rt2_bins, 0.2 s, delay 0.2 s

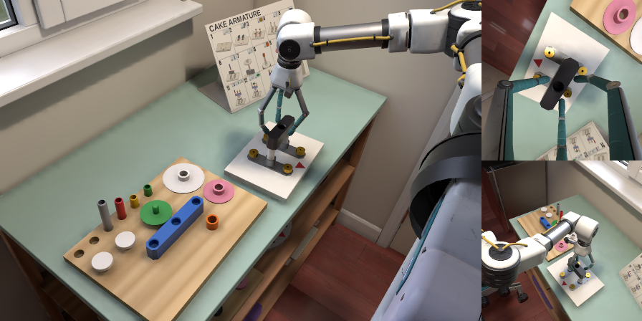R 478 -531 132, 0 0 -100, 100 7 0, 58, tips 0 -36 199, 31 18 200, -30 18 199. Base. Camera 86 277 830, 39 -62 -69, -81 -58 7

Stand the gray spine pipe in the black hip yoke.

0 133 141 151 128 128 130 202 128 137 127 122 124 128 135 124 127 128 128 128
